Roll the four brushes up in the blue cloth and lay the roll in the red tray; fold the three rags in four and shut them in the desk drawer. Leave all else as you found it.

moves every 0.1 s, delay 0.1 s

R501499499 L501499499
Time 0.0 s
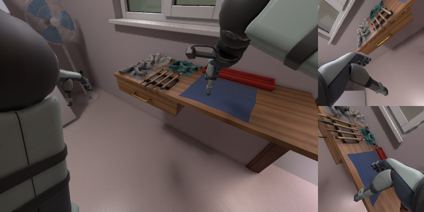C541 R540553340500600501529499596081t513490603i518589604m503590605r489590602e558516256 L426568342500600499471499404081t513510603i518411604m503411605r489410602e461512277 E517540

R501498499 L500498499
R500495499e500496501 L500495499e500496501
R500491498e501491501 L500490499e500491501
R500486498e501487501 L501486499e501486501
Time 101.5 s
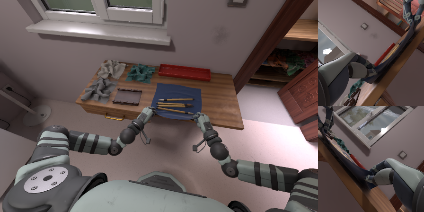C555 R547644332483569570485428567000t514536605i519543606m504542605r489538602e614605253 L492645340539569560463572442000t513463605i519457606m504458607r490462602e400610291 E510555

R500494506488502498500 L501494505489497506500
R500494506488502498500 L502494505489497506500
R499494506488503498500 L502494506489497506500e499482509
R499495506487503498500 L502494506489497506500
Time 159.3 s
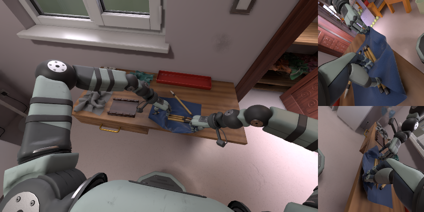C555 R542641312500600500413500550000t512535606i518543606m504542606r490539602e616570263 L502647337500600500401500514037t512486605i518436605m503435606r490435602e426560315 E510555

L500503499
L499503499
L499499499m500499500
hold
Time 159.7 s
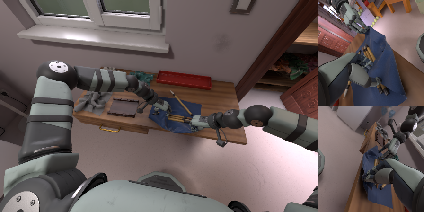C555 R542641313500600500413500550000t512535606i518543606m504542606r490539602e616570263 L503648338501600500401501514037t512486605i518436605m503436605r490435602e426561315 E510555

hold
hold
hold
hold
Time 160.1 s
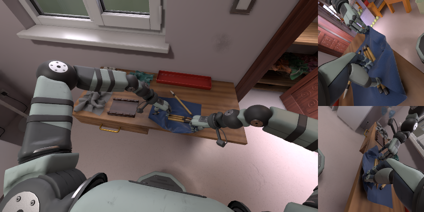C555 R542641312500600500413500550000t512535606i518543606m504542606r490539602e616570263 L502648337500600500401500514037t512486605i518436605m503435605r490435602e426561315 E510555

hold
Lt500497500i500502500m500503500r500502500
Lt500494500i500505500m500505500r500505500
Lm500505500r500505500
Lt500495500i500505500m500505500r500505500
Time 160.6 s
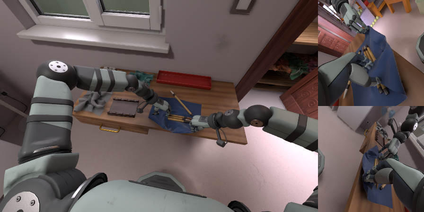C555 R542641312500600500413500550000t512535606i518543606m504542606r490539602e616570263 L502648337500600500401500514035t512484605i518437605m503437605r490436602e426561315 E510555

Lt500495500i500505500m500505500r500505500
Lt500495500i500505500m500505500r500505500
Lt500495500i500505500m500505500r500505500
Lt500495500i500505500m500505500r500505500
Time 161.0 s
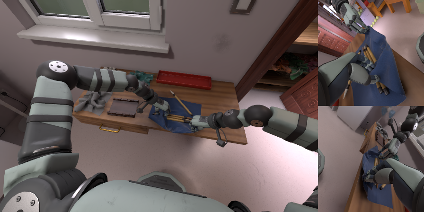C555 R542641312500600500413500550000t512535606i518543606m504542606r490539602e616570263 L502648337500600500401500514022t512478605i518443605m503443605r490442602e426561315 E510555

Lt500495500i500505500m500505500r500505500
Lt500494500i500505500m500505500r500505500
Lt500494500i500505500m500505500r500505500
Lt500494500i500505500m500505500r500505500
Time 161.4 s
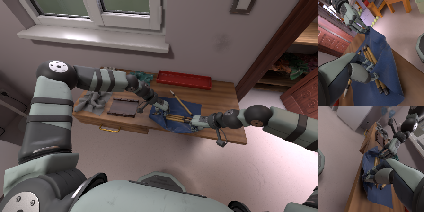C555 R542641313500600500413500550000t512535606i518543606m504542606r490539602e616570263 L502648337500600500401500514008t512471605i518450605m503450605r490449602e426561315 E510555

Lt500494500i500505500m500506500r500505500
Lt500494500i500506500m500506500r500505500
Lt500492499i500506499m500506500r500505500
Lt500494499i500507498m500507499r500506500
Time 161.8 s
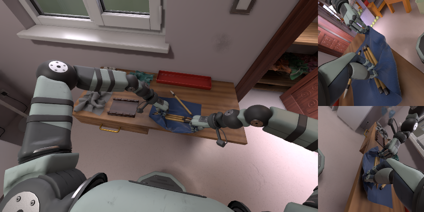C555 R542641313500600500413500550000t512535606i518543606m504542606r490539602e616570263 L502648337500600500401500514000t512467606i518455606m503456606r490456602e426561315 E510555

Lt501486496i499508497m501506497
Lt502473490i498514494m501509495
Lt504464483i497519491m501512493
Lt504463482
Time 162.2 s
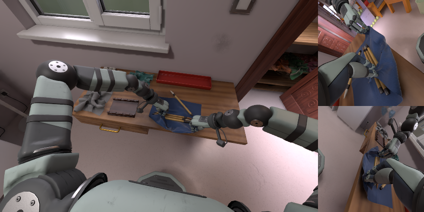C555 R542641313500600500413500550000t512535606i518543606m504542606r490539602e616570263 L503647338500600500401500514000t513467606i520456606m503457607r490461603e426561315 E510555

Lm501513493
hold
hold
Li497520490
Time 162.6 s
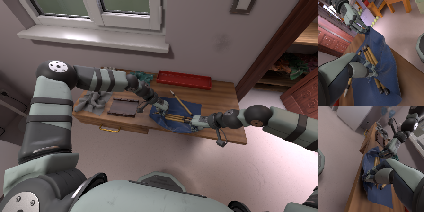C555 R542641313500600500413500550000t512535606i518543606m504542606r490539602e616570263 L502647338500600500401500514000t512466606i518456606m502457607r490461602e426561315 E510555

hold
hold
hold
Lt504466483
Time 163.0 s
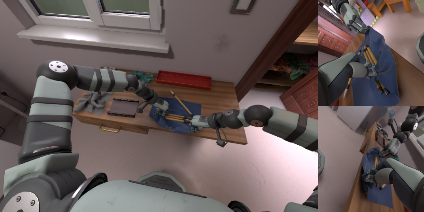C555 R542641313500600500413500550000t512535606i518543606m504542606r490539602e616570263 L502648337500600500401500514000t513464606i519456606m502460606r490462602e426561315 E510555

hold
hold
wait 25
L499494499500499500500
L498488498500498500500
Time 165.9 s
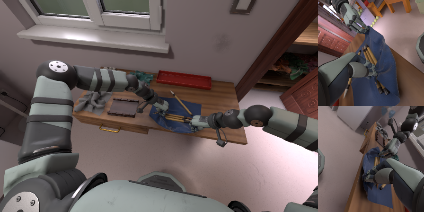C555 R542641313500600500413500550000t512535606i518543606m504542606r490539602e616570263 L502647337500600500401500514000t513464606i519456606m502460606r490462602e426561315 E510555

L498485497500498500500
L497487496500497500500
R499499499500501500500 L496488495500496500500
L495489495500495500500
